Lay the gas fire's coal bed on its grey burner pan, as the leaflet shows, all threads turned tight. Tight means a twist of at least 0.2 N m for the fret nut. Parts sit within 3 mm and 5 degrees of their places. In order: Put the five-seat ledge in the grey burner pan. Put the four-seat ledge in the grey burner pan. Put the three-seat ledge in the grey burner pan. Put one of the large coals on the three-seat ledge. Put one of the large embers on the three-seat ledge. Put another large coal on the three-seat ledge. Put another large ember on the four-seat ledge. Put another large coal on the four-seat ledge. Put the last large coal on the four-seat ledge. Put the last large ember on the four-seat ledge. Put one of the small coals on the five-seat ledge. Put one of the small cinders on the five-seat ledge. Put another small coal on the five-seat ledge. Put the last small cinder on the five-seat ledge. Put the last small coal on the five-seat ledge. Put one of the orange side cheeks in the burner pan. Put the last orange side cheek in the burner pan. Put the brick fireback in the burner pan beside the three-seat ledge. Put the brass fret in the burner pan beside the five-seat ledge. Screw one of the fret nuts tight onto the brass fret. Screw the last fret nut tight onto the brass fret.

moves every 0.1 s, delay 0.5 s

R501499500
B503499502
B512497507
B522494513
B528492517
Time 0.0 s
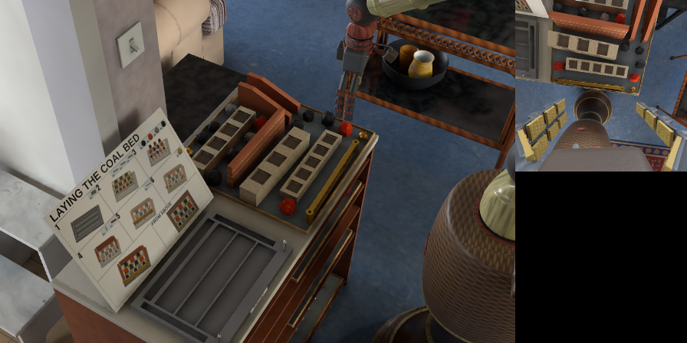C547 R560776564500600500533500594132e634654511

B529492518
B524493515
B515496509
hold
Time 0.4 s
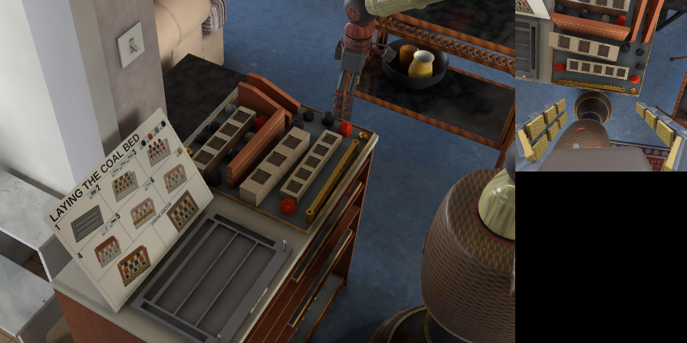C547 R557775564499600500532500595132e632654512

R505496497
hold
hold
hold
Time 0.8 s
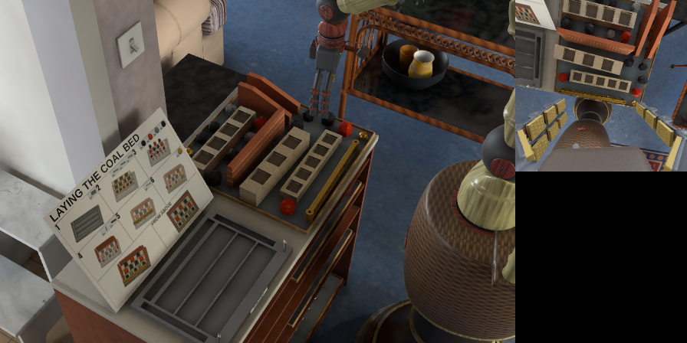C547 R543776566500600500527500596132e622654517

hold
hold
hold
R501505500500492500460
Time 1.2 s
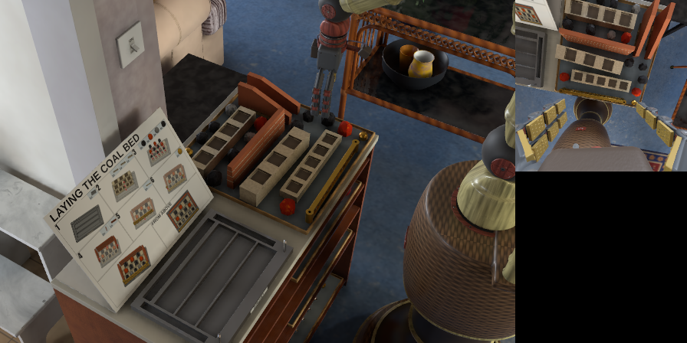C547 R544775565499600500527500596132e622654517

R499512500500485500460
R499516500500481500460
R499515501500481500500
R500514501500481500500
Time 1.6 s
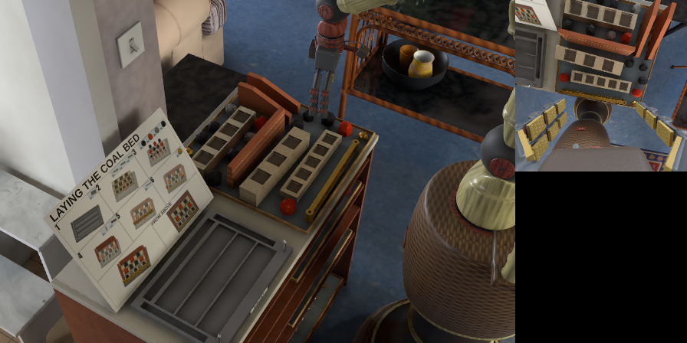C547 R543776566500600500527500596132e621654517

R500514500500481501460
R499514500500481501460
R500514500500481500460
R499514500500481500460
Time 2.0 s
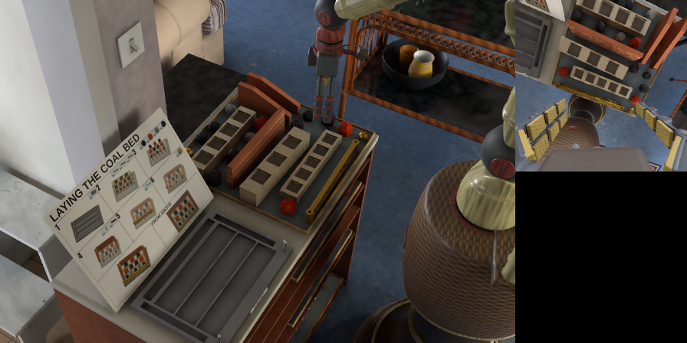C547 R543781566500600500507500600129e619655519

R499515500500481501500
R500515500500481501500
R501514500500481500500
R500514500501482500500
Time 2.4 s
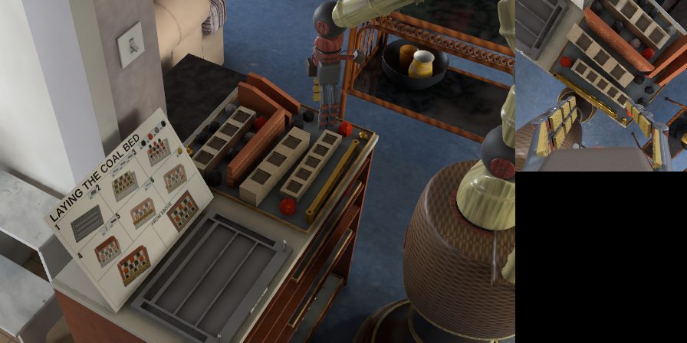C547 R542787566500600500479500598097e615657521

R499514500501482501500
R500515500500481501500
R500514500500481500500
R500514500500481500500
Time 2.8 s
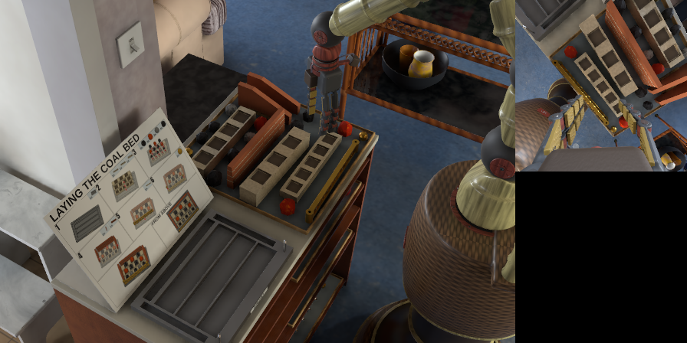C547 R542794566500600500453500588069e612659523

R500515500500481501500
R500521500500484501500
R500526500500487500500
R500529500500493500500
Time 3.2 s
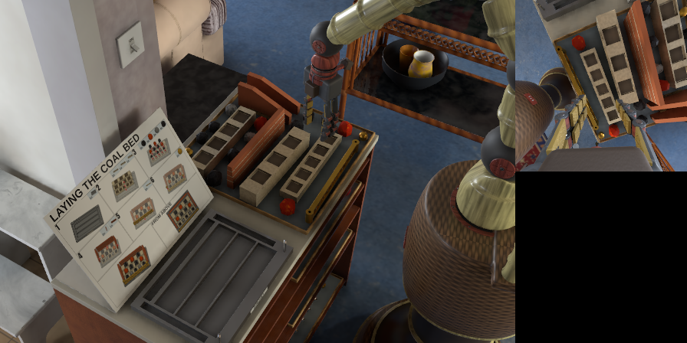C547 R541801566499600500431500573061e608661525

R500527500
R501516500
hold
hold
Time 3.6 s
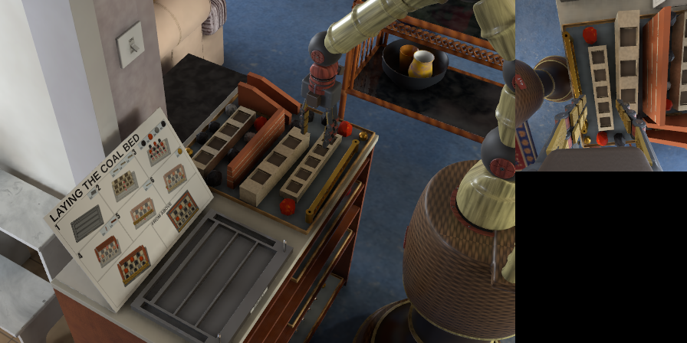C547 R541809566499600500416499554061e604663528

hold
hold
hold
R500498500
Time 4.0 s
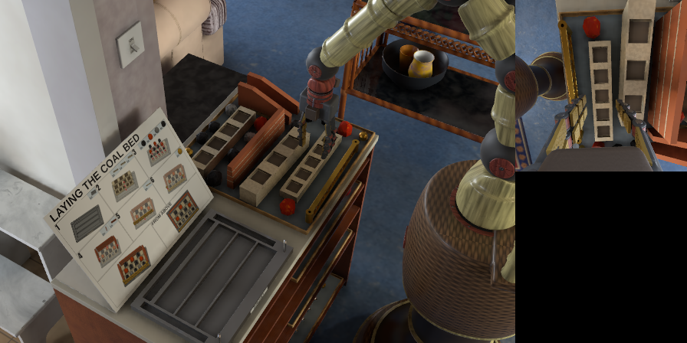C547 R540818567499600500414500550061e598668531

R501497500
hold
hold
hold
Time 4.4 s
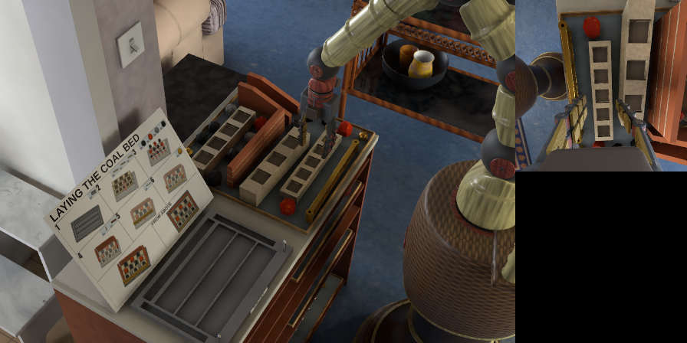C547 R540818567499600500414499550061e599668531

R500511500500499500500
R499523500500499499500
R500528500
R500523500
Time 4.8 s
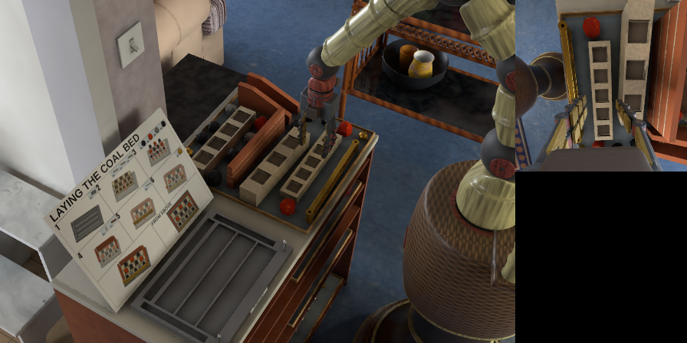C547 R540818567499600500414499550061e599668531

R501517499
R502512499
R502510499
R501510499
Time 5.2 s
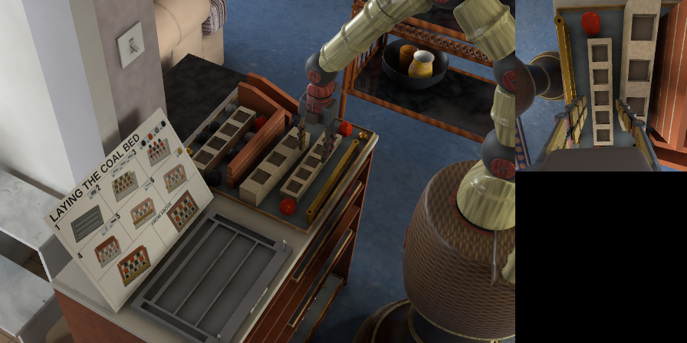C547 R540824567500600500413500550061e596671533

R501506499
hold
R501498500
hold
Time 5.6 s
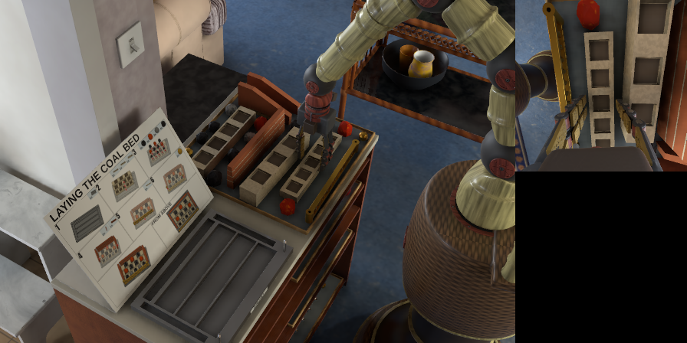C547 R540831567500600500413500550061e591675536

hold
hold
R501499500500500500460
R501498499500500500460
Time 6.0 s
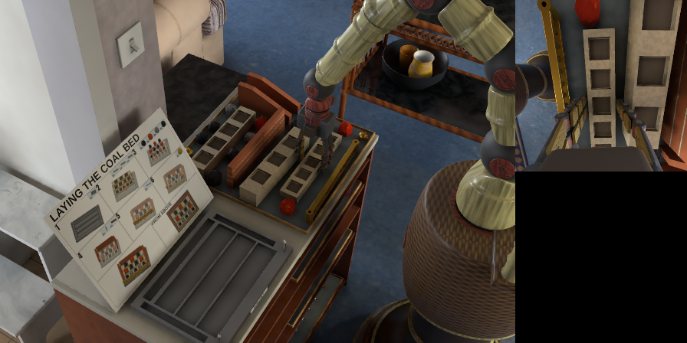C547 R540834567500600500413500550061e589677537

R501498499500500500460
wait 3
R501499500500500500460
R501499500500500500490
R501499500500500500490
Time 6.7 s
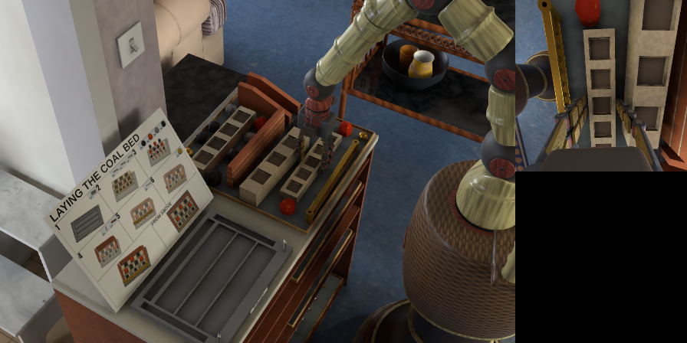C547 R540834567500600500413500550061e589677537

R501499500500500500490
R501492500
R501481500
R499466497
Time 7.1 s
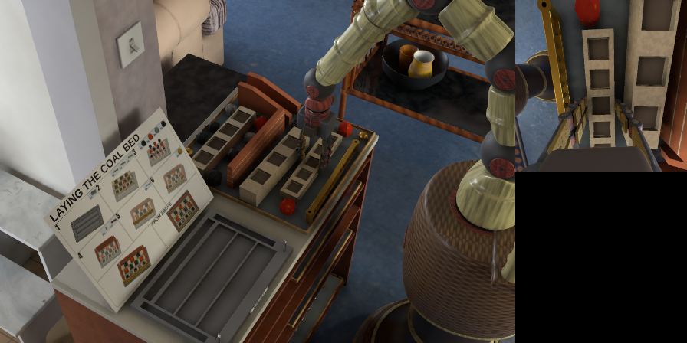C547 R540834567500600500413500550053e590677537

R498454492
R492453482
R485462469500500500500
R479477457501500500500
R475487452
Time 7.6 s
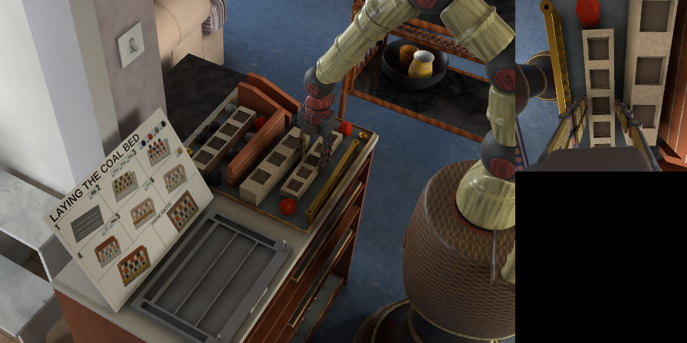C547 R540831567500600500413500550053e591675536

R475494450500500501500
R476497450
R477498450
R476498450500499501500
